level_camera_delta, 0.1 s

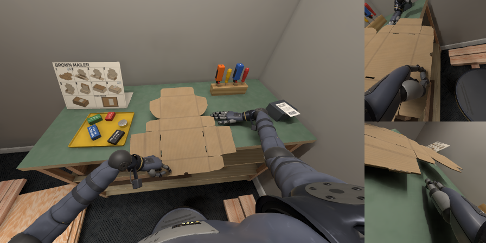R 280 636 525, -32 94 11, -89 -34 31, 30, tips 56 104 74, 27 143 97, 4 154 102, -18 145 97, -39 119 90. L -120 610 188, 2 98 -21, -81 -11 -58, 0, tips 33 -78 94, 29 -111 121, 6 -40 64, -10 -38 59, -22 -38 55. Base. Head -13 49. Camera 1475, 0 75 66, 100 0 0

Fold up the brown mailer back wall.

R485500501500500500499t500500500i500500500m500500500r500500501l499504495 L500500500500500500500t500500500i501501500m500500500r500500500l500500500 B500500500 E500500
